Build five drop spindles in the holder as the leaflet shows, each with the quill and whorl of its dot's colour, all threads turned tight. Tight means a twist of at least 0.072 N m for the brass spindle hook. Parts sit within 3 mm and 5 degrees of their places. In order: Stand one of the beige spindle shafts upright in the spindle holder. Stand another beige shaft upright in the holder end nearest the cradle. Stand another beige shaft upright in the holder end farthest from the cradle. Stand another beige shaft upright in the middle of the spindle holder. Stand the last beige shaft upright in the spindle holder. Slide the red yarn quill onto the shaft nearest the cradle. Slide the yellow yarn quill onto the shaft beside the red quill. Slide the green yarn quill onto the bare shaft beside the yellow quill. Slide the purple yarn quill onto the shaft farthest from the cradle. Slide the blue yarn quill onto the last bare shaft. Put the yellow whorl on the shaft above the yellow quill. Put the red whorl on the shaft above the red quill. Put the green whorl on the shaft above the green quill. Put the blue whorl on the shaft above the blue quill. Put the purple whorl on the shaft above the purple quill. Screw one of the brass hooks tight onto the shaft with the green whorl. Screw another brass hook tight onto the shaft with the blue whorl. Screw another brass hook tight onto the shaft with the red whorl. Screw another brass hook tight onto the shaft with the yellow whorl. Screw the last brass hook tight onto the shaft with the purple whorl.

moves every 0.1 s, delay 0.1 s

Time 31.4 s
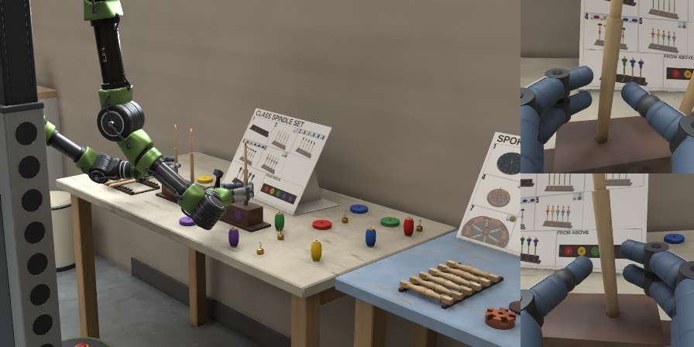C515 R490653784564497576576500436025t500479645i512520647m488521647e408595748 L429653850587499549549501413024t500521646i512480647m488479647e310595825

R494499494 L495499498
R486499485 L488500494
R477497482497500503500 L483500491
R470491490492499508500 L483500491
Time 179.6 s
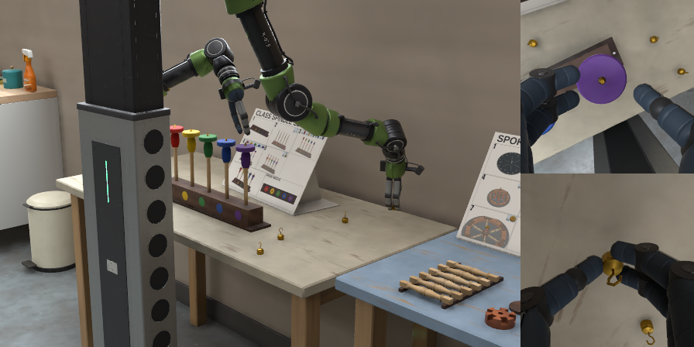C515 R603667788502600500466500406007t500489644i512512646m488514646e522580741 L491609785528596496521490403041t500529645i512471646m488471646e391586801

R498499501 Lt500498500i500502500m500501500
Lt500498500i500501500m500501500
Lt500492498i500506499m500506499
Lt500497500i500504500m500504500
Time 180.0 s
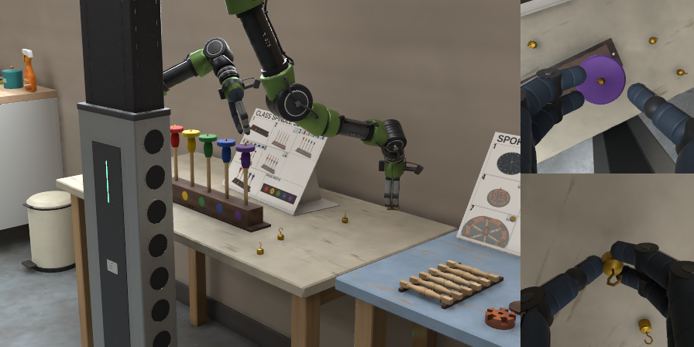C515 R603667788502600499469500405007t500489644i512512646m488514646e522580741 L491608785529596496520490403033t500525645i512475646m488474646e391586801

L499500500t500498500m500501500
Lt500493498i500506498m500505499
Lt500499500i500501500m500501500
Lt500503501i500499501m500501501
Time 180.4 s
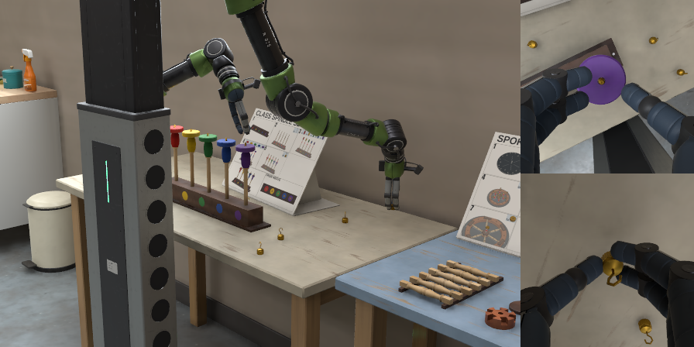C515 R603667788502600500469500405007t500489644i512512646m488514646e522580741 L491609785528596496520490403022t500519644i512481645m488479646e391586801

Lt500505502i500497501m500499501
hold
hold
B497500500
B490499500
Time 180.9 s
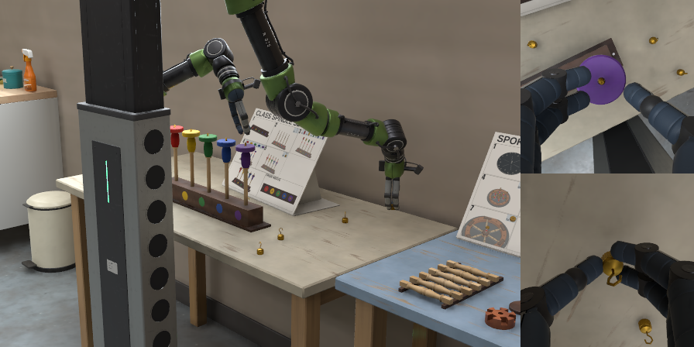C515 R603667788502600500469500405007t500489644i512512646m488514646e522580741 L491609785528596496520490403027t500523646i512478646m488478646e391586801

R499499499 B478497500
B466496500
B455495500
B447494501
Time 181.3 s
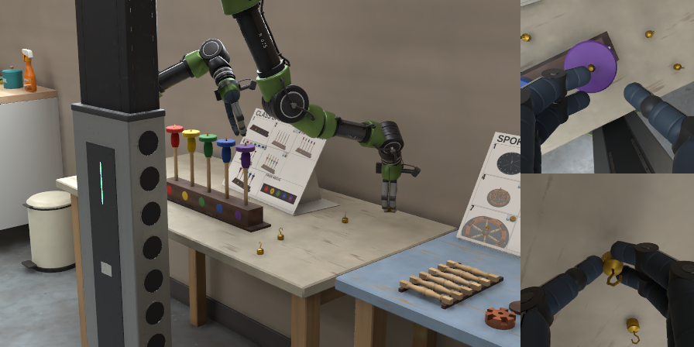C515 R599668783502600499469500405007t500489644i512512646m488514646e516581734 L487609779528596496521490403027t500523646i512478646m488478646e385586795

B440493501
B436492501
B433492500
B432492500
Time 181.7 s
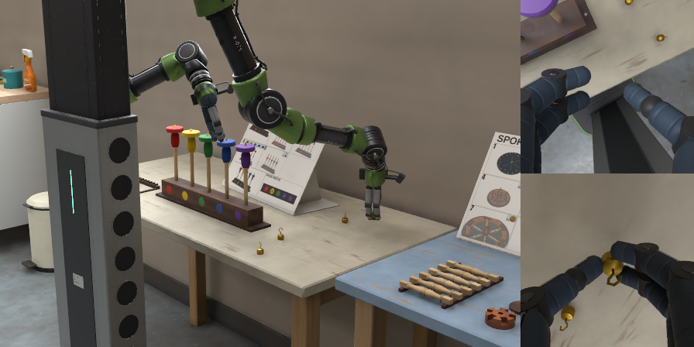C515 R584667762502600500469500405007t500489644i512512646m488514646e502580715 L472608758529596497521490403027t500523646i512478646m488478646e371586775

B434493500
B438493501
B443494501
B451494500
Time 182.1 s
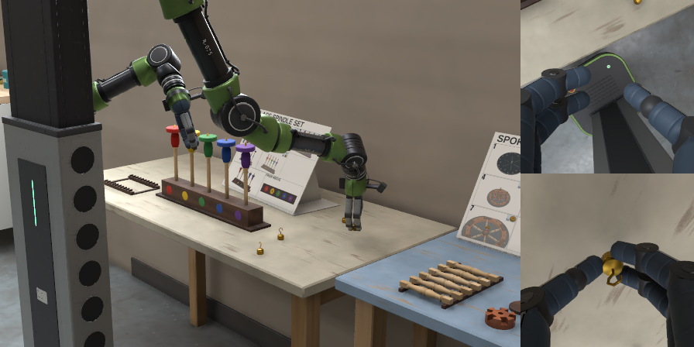C515 R567667739502600500469500405007t500489644i512512646m488514646e486580692 L455608736529596497521490403027t500523646i512478646m488478646e355586752

B461495500
B471497500
B482498500
hold
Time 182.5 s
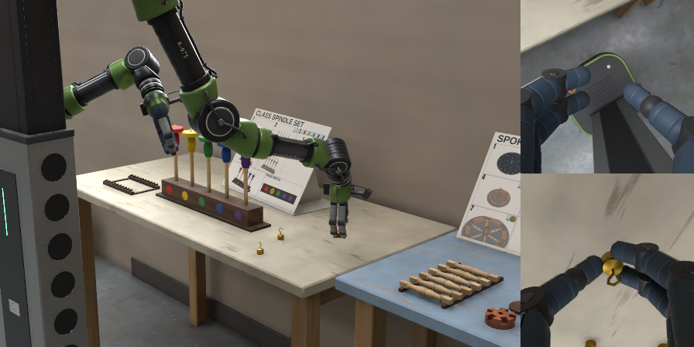C515 R557667725502600500469501405007t500489644i512512646m488514646e476580678 L445608721529596497521491403027t500523646i512478646m488478646e344586738

hold
hold
hold
hold
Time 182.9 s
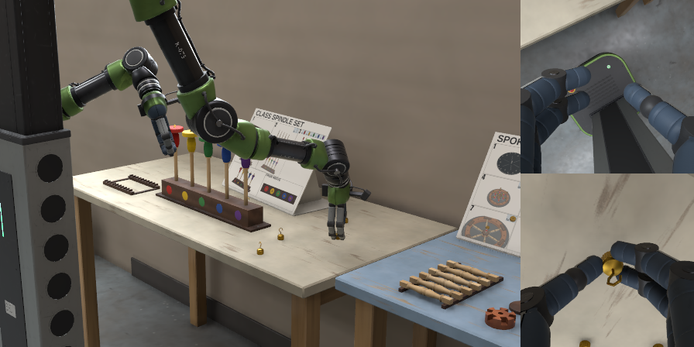C515 R556668724502600499469500405007t500489644i512512646m488514646e475580677 L445609721528596497521490403027t500523646i512478646m488478646e344586737

hold
hold
hold
hold
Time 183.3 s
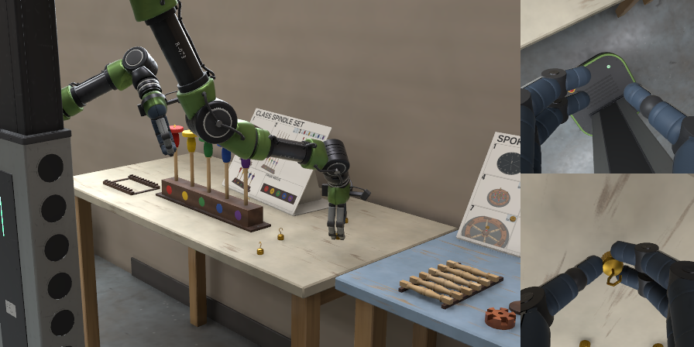C515 R556667724502600500469500405007t500489644i512512646m488514646e475580677 L444608720529596497521490403027t500523646i512478646m488478646e343586737

R493493506500496500500i500492497 L501505511502499496500
R486485511500491500500 L502510522505497492500
R476475518500485500500 L503517536509495487500
R469468523500480499500 L503520545511493484500
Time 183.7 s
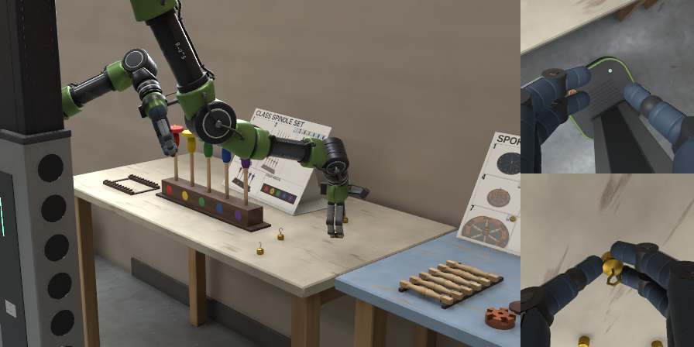C515 R554666726502600500473500404007t500489644i512511646m488514646e473581677 L445610724532595499522492403027t500523646i512478646m488478646e341586736

R465463527499477499500 L504523551512493481500
R463462529499476500500 L505525553512492480500
R464462530499477500500 L507526554512492480500
R464463530500477500500 L507526554512493480500
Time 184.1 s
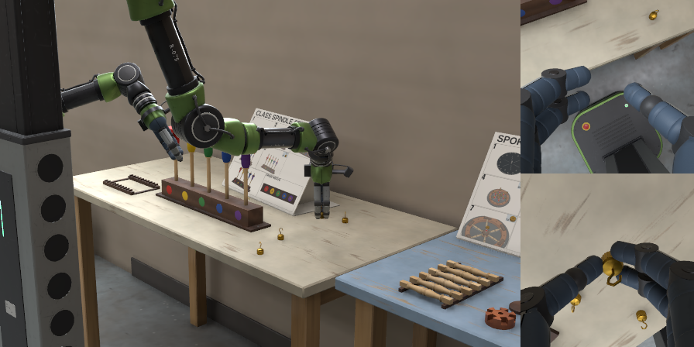C515 R543654734503600499498499400007t500489644i512511646m488514646e466583676 L447617740550585514528499404027t500523646i512478646m488478646e331583731

R465463529500476500500 L507525554512493479500
R464463529500476501500 L506525554512493479500
R464463529499476501500 L506526553512493479500
R464463530499476500500 L505526553511494479500
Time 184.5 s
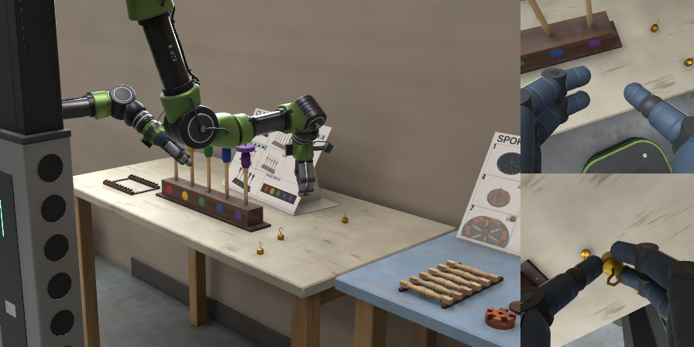C515 R531641745504600500526499404007t500489644i512511646m488514646e463584678 L450626759567568529537504407027t500523646i512478646m488478646e329581722

R464463530499476500500 L504525554511494478500
R464464530499476500500 L502524555510495478500
R464465530499476500500 L499523555510495478500
R464466531499477500500 L496522555510496478500
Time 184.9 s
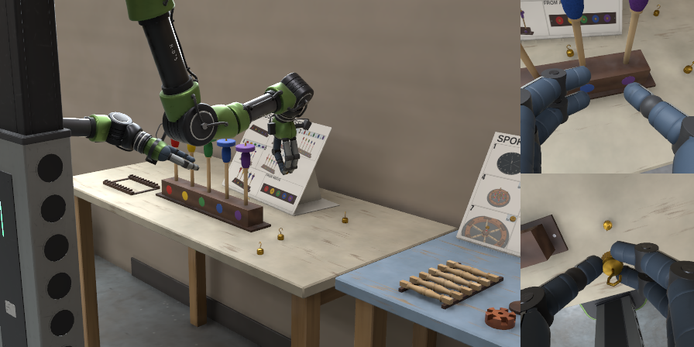C515 R518628755505600500553497415007t500489644i512511646m488514646e462583682 L452635779579545541544505410027t500523646i512478646m488478646e337583718

R463468531499477500500 L492520555510496478500
R463470533500476500500 L489518555509497478500
R462474534499476500500 L491515551508497480500
R462478536499476500500 L496512546507498483500
